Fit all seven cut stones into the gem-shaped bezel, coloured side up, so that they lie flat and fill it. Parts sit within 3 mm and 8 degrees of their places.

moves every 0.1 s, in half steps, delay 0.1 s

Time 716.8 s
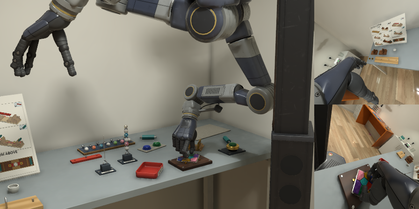C514 R526642620500600500458500409017t518525607i517569608m506544574r490541566l479539560e588584594 L438539487500600500596500472096t515512623i521394624m504394625r487393622l472396602e473498550

R504450505
R506438509i500501500
R509430515
R511428521
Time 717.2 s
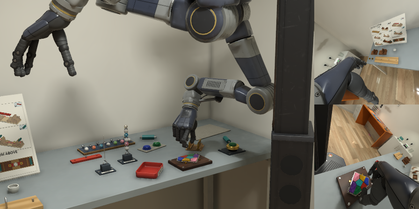C514 R527632622500600500458500409025t517519607i517575607m506544574r490541566l479539560e587584594 L438539487500600500596500472096t515512623i521394624m504394625r487393622l472396602e473498550

R511444521
R511464521498500499500
R512476519e499506525
R512476519e524500541
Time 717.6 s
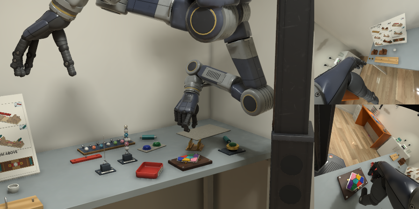C514 R529619626500600500458500409025t517519607i517575607m506544574r490541566l479539560e582585596 L438539487500600500596500472096t515512623i521394624m504394625r487393622l472396602e473498550

R512478522e530496547
R510484522e522496540
R508490514e513498525
R505494508e504500512
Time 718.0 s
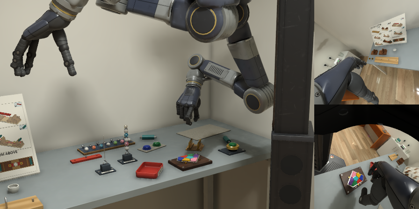C514 R531615631500600499458499409025t517519607i517575607m506544574r490541566l479539560e588585605 L438539487500600500596500472096t515512623i521394624m504394625r487393622l472396602e473498550

hold
hold
hold
hold
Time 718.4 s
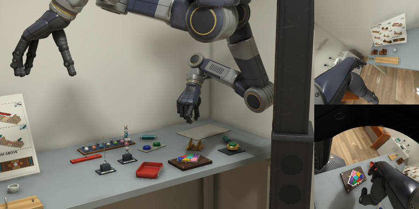C514 R531614632500600499458500409025t517519607i517575607m506544574r490541566l479539560e588585606 L438539487500600500596500472096t515512623i521394624m504394625r487393622l472396602e473498550

hold
hold
hold
hold
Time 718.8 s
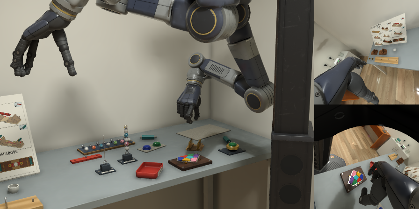C514 R531614632500600500458500409025t517519607i517575607m506544574r490541566l479539560e588585606 L438539487500600500596500472096t515512623i521394624m504394625r487393622l472396602e473498550

hold
hold
hold
hold
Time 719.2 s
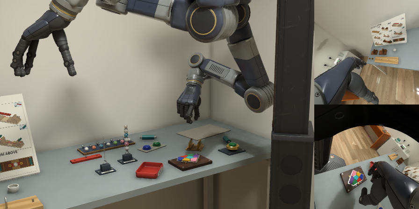C514 R531614632500600500458500409025t517519607i517575607m506544574r490541566l479539560e588585606 L438539487500600500596500472096t515512623i521394624m504394625r487393622l472396602e473498550

done
